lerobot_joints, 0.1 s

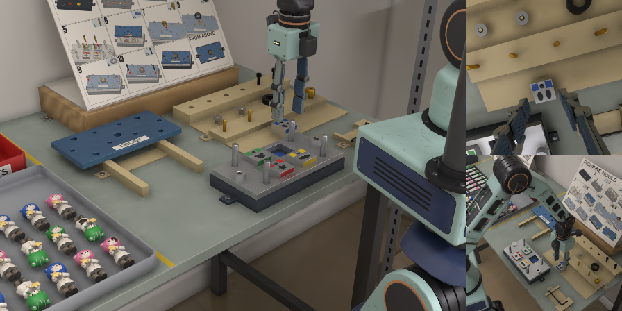R joints 1 36 8 114 -8 31 -3, 474 41 870, 0 0 -100, 27 -96 0, 52. Torso joints 387. Base. Camera -579 741 1436, 77 -42 -48, -47 -88 2
{"j1.pos": 1.2, "j2.pos": 35.8, "j3.pos": 7.7, "j4.pos": 113.8, "j5.pos": -8.3, "j6.pos": 30.8, "j7.pos": -3.2, "grip.pos": 38, "t1.pos": 386.5, "forward.pos": 0.0, "left.pos": 0.0, "turn_left.pos": 0.0}

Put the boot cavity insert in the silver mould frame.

{"j1.pos": 1.1, "j2.pos": 36.7, "j3.pos": 7.5, "j4.pos": 113.9, "j5.pos": -8.7, "j6.pos": 29.5, "j7.pos": -3.4, "grip.pos": 38, "t1.pos": 386.6, "forward.pos": 0.0, "left.pos": 0.1, "turn_left.pos": 0.0}
